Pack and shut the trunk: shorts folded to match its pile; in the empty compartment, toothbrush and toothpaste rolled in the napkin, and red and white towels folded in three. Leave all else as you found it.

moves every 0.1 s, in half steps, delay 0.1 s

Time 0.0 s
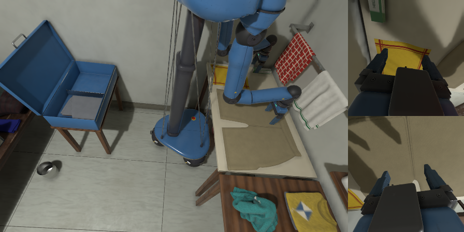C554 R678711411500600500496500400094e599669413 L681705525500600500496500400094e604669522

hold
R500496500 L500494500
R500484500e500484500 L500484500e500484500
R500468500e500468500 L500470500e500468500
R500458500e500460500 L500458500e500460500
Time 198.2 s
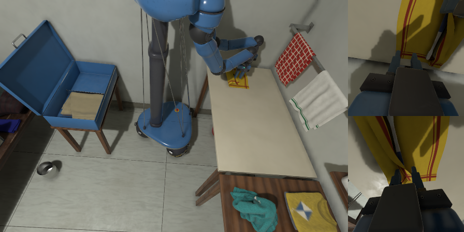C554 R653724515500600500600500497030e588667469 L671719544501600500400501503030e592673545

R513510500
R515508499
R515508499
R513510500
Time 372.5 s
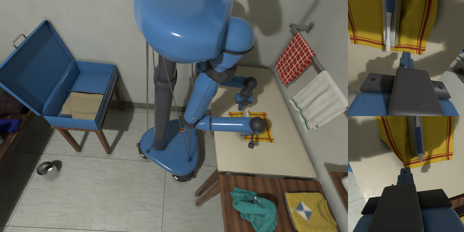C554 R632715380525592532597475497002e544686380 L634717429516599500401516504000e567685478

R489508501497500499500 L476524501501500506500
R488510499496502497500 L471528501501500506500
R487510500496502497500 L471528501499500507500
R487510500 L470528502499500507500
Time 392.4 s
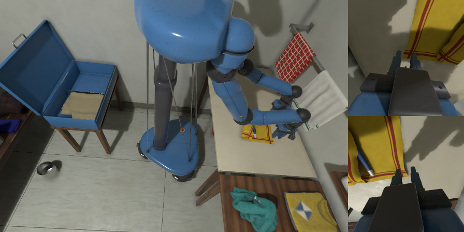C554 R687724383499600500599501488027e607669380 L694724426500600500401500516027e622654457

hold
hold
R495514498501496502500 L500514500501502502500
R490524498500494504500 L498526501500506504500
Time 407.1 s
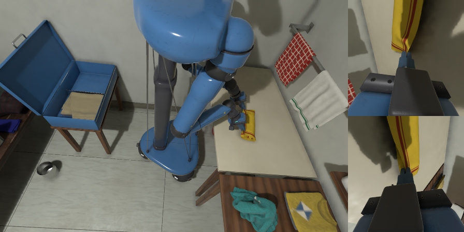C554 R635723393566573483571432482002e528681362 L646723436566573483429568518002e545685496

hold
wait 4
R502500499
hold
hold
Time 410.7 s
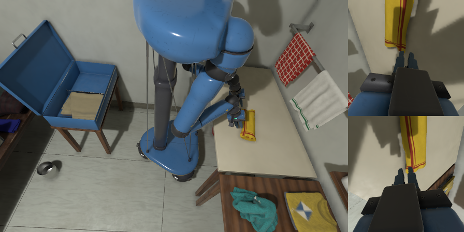C554 R628718395550586488583449479014e530682365 L638718438550586487417552521014e548685493

R497490499502500508500 L497490499
hold
L498500501
hold
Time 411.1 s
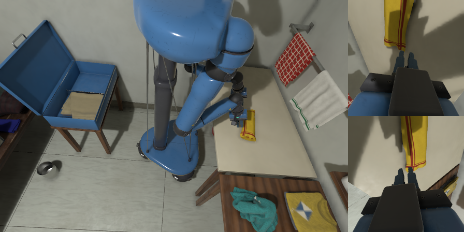C554 R627716395546588489586453479014e531683366 L638716438546588489415547522014e550686492

hold
hold
R521492512503500514540 L499492521493498508500
R543484523507500528540 L499484543485496514500
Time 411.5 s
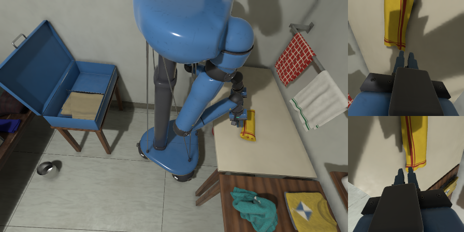C554 R629716396542590490588457478014e535684368 L637715440544589487413546520014e549686492

R552480528509500531540 L501482551482496518500
R551482526506500530540 L500484549482496518500
R547492523506500526540 L499486543485496514500
R540502522506500521540 L500490536487496513500
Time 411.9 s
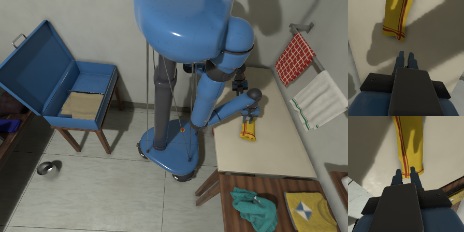C554 R640713402521598495595479477039e558686379 L637712451533591476408536512014e547685489

R537508520505500520540 L501490533487496511500
R539508521505500520540 L499490534487496511500
R542508522505500520535 L500492536488496513500
R539508521504500518500 L501492533488496513500
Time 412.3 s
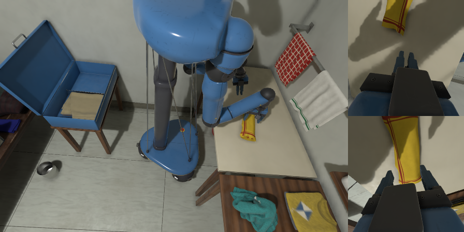C554 R649715406505600499597495476088e575684384 L637710458525591467404529506014e549686486

R523506515503500510500 L501494520
hold
R497498499500500500500
hold
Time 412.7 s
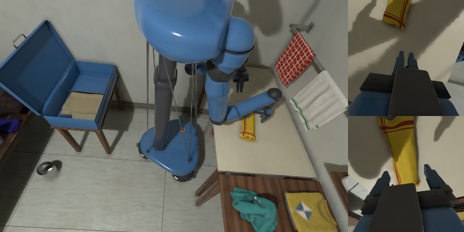C554 R652715408500600500597500476094e580682386 L637709461523591465404526504014e550686486

R500500500
R498510501
R496522502
R495528503
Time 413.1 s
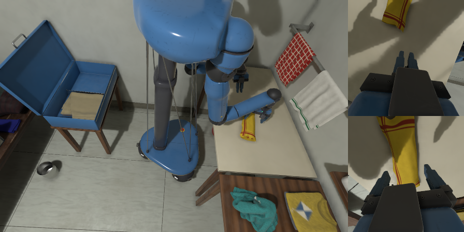C554 R652718408500600500597500476094e579683385 L638709461523591465404526504014e550686486

R495526503
R498522501
R500522500
R500520500
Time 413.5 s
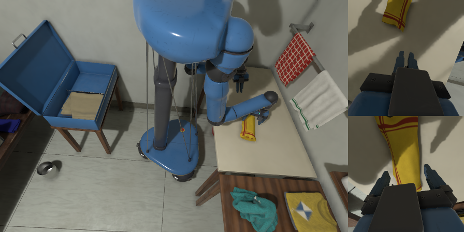C554 R651723408500600500597500476094e577683385 L637709461523591465404526504014e550686486

R500520500
R497520499
R500518500
R500510500
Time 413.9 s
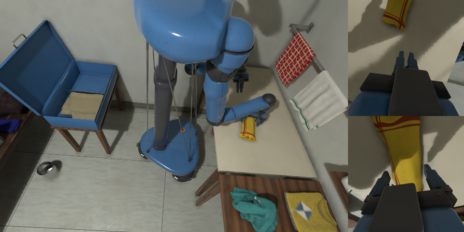C554 R651728408500600500597500476094e576683385 L637709461523591465404526504014e550686486

hold
R500500500
hold
R500500500500500500496
hold
R500500500500500500496
hold
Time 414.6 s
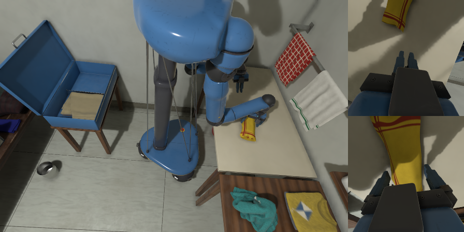C554 R651728408500600500597500476093e576683385 L637709461523591465404526504014e550686486

hold
R500498500500500500496
hold
R500500500500500500496
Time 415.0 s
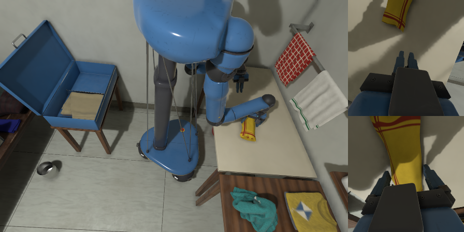C554 R651728408500600500597500476086e576683385 L637709461523591465404526504014e550686486

R500500500500500500496
hold
R500498500500500500496
hold
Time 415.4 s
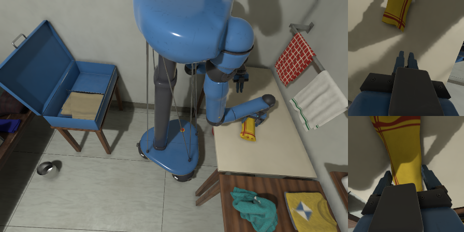C554 R651728408500600500597500476078e576683385 L637709461523591465404526504014e550686486

R498500501500500500496
hold
R500500500500500500496
hold
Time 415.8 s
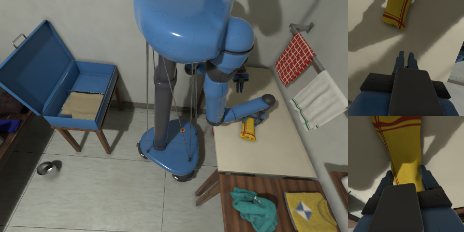C554 R651728408500600500597500476070e576683385 L637709461523591465404526504014e550686486

R500500500500500500496
hold
R500500500500500500496
hold
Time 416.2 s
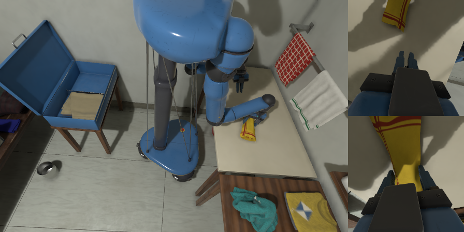C554 R651728408500600500597500476062e576683385 L637709461523591465404526504014e550686486

R500498500500500500496
hold
R500500500500500500496
hold
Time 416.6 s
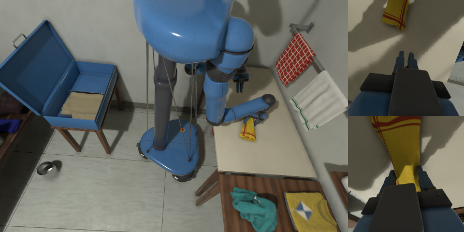C554 R651728408500600500597500476054e576683385 L637709461523591465404526504014e550686486

R499500498500500500496
hold
R498500501500500500496
hold
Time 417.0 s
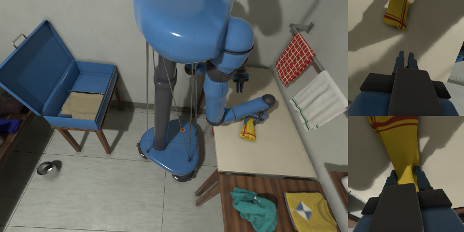C554 R651728408500600500597500476046e576683385 L637709461523591465404526504014e550686486

R500500500500500500496
hold
R500500500500500500496
hold
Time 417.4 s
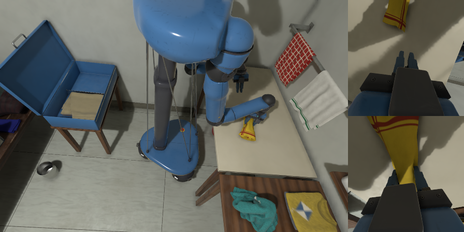C554 R651728408500600500597500476040e576683385 L637709461523591465404526504014e550686486

R500500500501500502496
hold
R500500500500500500496
hold
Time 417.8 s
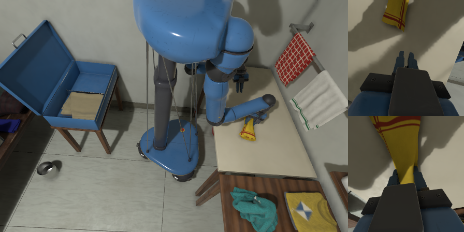C554 R651728408500600500597500476039e576683385 L637709461523591465404526504014e550686486

R500500500500500500505
R502500499
R504500498
hold
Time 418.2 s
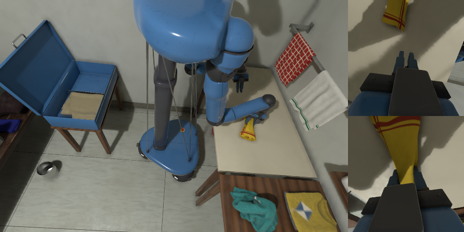C554 R651728408500600500597500476039e576683385 L637709461523591465404526504014e550686486

hold
hold
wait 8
R500496500
R500492500
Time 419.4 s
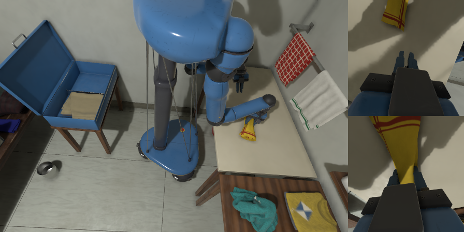C554 R651728408500600500597500476039e576683385 L637709461523591465404526504014e550686486

R500490500
R500490500
R500486500
R500480500
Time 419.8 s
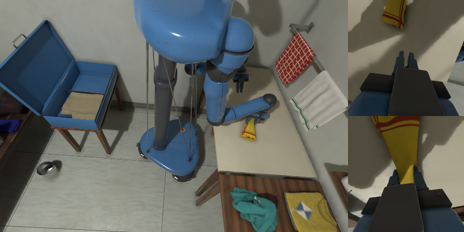C554 R652727408500600500597500476038e577683385 L637709461523591465404526504014e550686486

R500478500
R500478500
R500480500
R500480500
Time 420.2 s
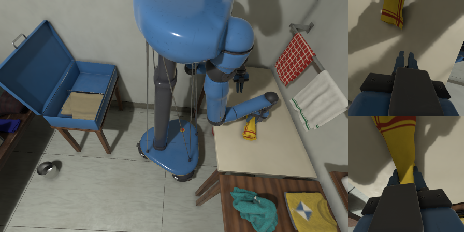C554 R652722408500600500597500476038e577683385 L637709461523591465404526504014e550686486

R500480500
R500480500
hold
R500496500
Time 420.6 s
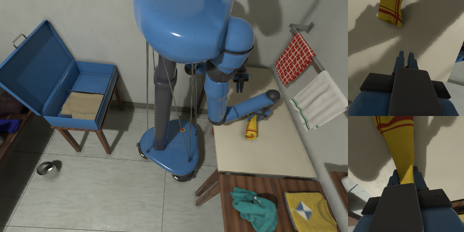C554 R652718408500600500597500476038e579683385 L637709461523591465404526504014e550686486

hold
hold
hold
hold
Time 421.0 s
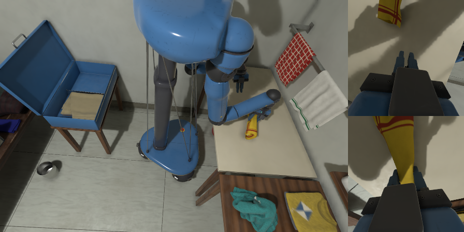C554 R652718408500600500597500476038e579683385 L637709461523591465404526504014e550686486

hold
hold
R500498500
R500490500e500492500 L500492500e498492501
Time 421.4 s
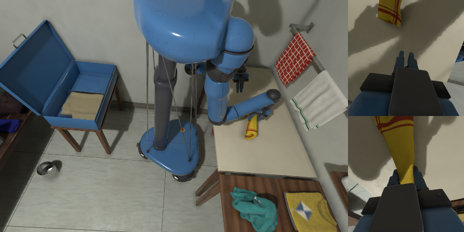C554 R652718408500600500597500476038e579683385 L637709461523591465404526504014e550686486

R500476500e500478500 L500478500e498478501
R498466501e500468500 L500468500e498468501
R498470501e500470500 L498472501e498470501
R498484501e500484500 L498484501e498484501
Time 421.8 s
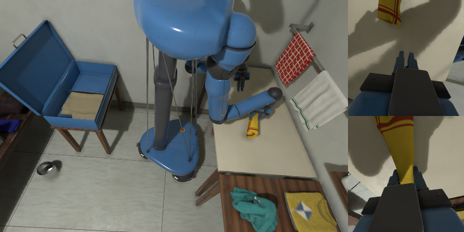C554 R652712408500600500597500476038e579677385 L638704461523591465404526504014e550680486

hold
hold
hold
hold
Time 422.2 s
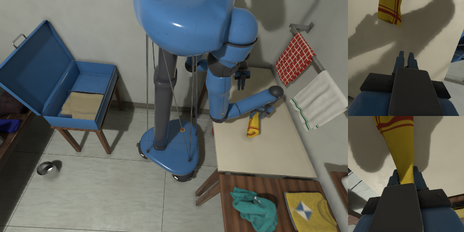C554 R651711408500600500597500476038e579676385 L637703461523591465404526504014e550680486

R500498500
hold
B500500498
B499499496
B499499494
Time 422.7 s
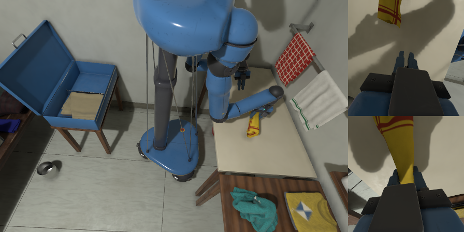C554 R651711408500600500597500475038e578676385 L637703461523591465404526504014e550680486

B498499492
B498499490
B498498488
B497498487
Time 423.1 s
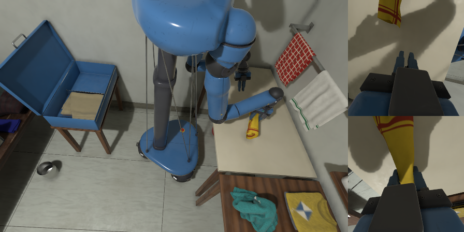C554 R650711404500600500596500473038e576676383 L637703457522591464404526507014e551680485

B497498485
B497498484
B497498484
B496498484
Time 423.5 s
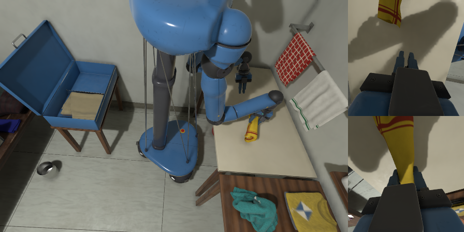C554 R647711398500600500595500468038e572676380 L637703452520591463404526511014e552680483

B497498484
B497497484
B497497484
B497498486
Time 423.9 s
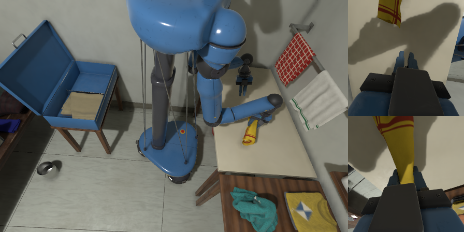C554 R644711391500600500593500464038e568676378 L636703446518591462405526516014e553680481

B497499487
B498499489
B498499491
B499499493
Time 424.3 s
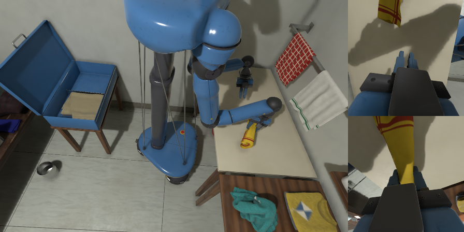C554 R641711387500600500592500460038e565676376 L636703441517591462406526520014e554680480

B499499494
hold
hold
B500500498
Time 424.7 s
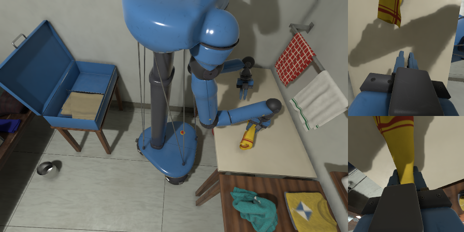C554 R640711385500600500591500459038e564676376 L635703439516591462406526521014e554680480

L500500500 B499499496
B498499494
B498499491
B498498489
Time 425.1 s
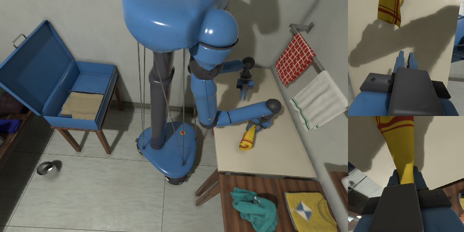C554 R639711383500600500591500458038e563676375 L635703438516591461406526523014e554680479

B498498488
B497498487
B497498485
B497498484
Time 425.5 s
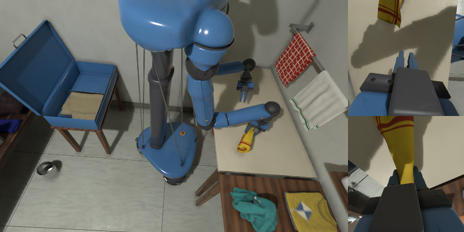C554 R636711379500600500589500455038e560676373 L634703433515591461407526526014e555680478

B497498484
B497498484
B497498483
B497498484
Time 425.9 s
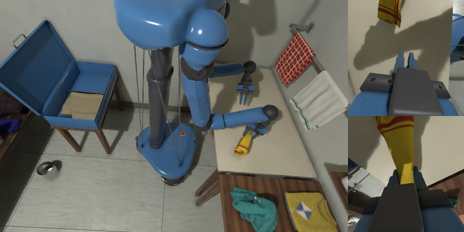C554 R631711372500600500586500450038e554676371 L632703427512591460409526531014e556680475

B497498485
B497498486
B497498487
B498498489
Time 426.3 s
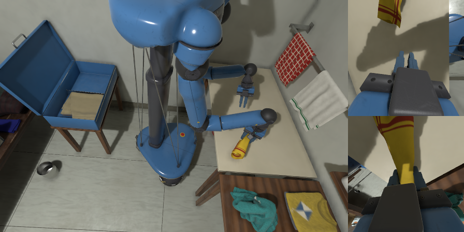C554 R627711367500600500584500446038e550676369 L631703422510591459410526535014e556680474

B498499491
B498499493
B499499495
hold
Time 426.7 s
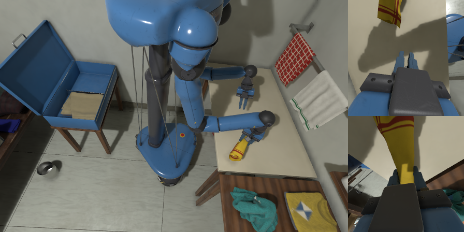C554 R624711364500600500582500443038e548676368 L630703419509591459411526538014e556680473

B500500499
B500500498
B499499495
B498499493
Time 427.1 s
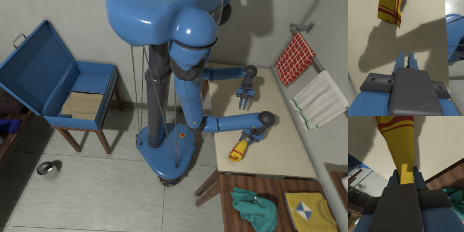C554 R624711364500600500582500443038e547676368 L630703418509591459411526538014e557680472

B498499492
B498499490
B498498487
B497498486
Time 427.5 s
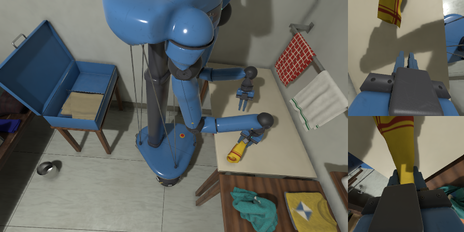C554 R621711361500600500580500440038e544676367 L628703415508591459412526541014e557680471

B497498485
B497498484
B497498483
B496498484
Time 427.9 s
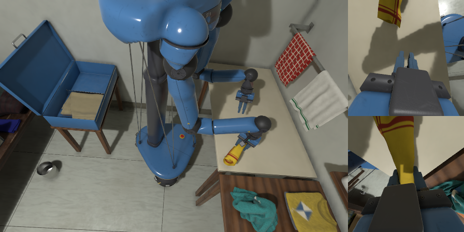C554 R617711356500600500578500437038e541676366 L626703410506591459414526544014e557680470

B497497484
B497497484
B497498485
B497498486
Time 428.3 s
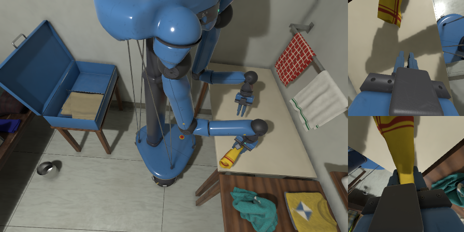C554 R610711351500600500574500433038e535676365 L623703404504591458417526549014e558680467

B498498488
B498499490
B498499491
B499499493
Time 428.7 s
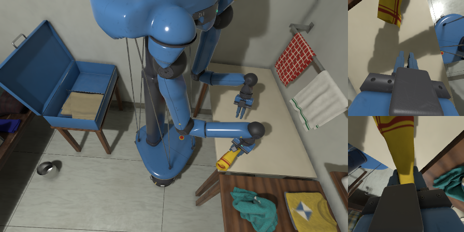C554 R606711347500600500572500430038e532676364 L621703400502591458419526552014e558680466

B499499496
hold
B500500499
B500500497
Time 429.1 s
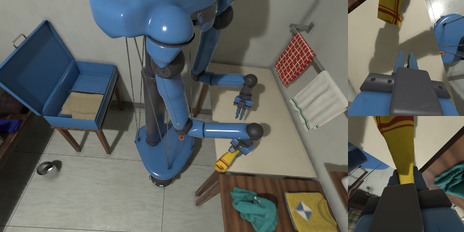C554 R605711346500600500571500429038e531676364 L620703399502591458419526553014e558680465

B499500495
B498499493
B498498491
B498498489
